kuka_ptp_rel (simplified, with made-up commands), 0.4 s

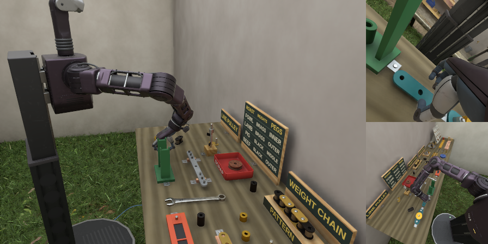R joints 92 48 -130 92 -55 73 47, 367 -235 32, -1 0 -100, -93 36 1, 27, tips 13 12 91, 13 66 92, 6 36 62, -8 34 56, -17 33 50. Torso joints 724. Base. Camera -107 -1163 593, 49 79 -37, 85 -53 0

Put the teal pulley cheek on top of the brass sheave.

PTP_REL {A1 -2.83, A2 -1.40, A3 0.20, A4 -1.94, A5 -0.35, A6 -1.74, A7 -0.80}
GRIP(26.7)
